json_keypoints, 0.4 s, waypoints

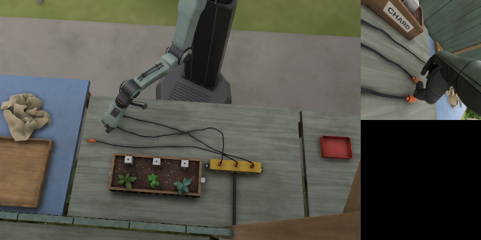R 625 -169 35, 0 -35 -94, 100 -6 2, 12, tips 22 34 128, 23 78 130, 8 52 89, -14 48 80. Base. Camera 925 370 1457, -31 -16 -94, -46 89 0
{"arm": {"points": [624.6, -127.5, 147.4, 609.0, -168.2, 34.5, 640.8, -170.2, 35.3], "thumb": [22.4, 34.3, 128.3], "index": [23.2, 78.3, 130.4], "middle": [8.2, 52.3, 89.4], "ring": [-13.6, 48.4, 79.9]}, "base": [0.0, 0.0, 0.000]}

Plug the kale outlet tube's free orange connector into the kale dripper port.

{"arm": {"points": [634.5, -138.1, 127.8, 618.4, -178.0, 14.6, 650.6, -180.0, 15.3], "thumb": [21.7, 33.5, 128.9], "index": [23.0, 78.0, 130.2], "middle": [7.4, 52.7, 89.1], "ring": [-13.6, 48.3, 79.9]}}
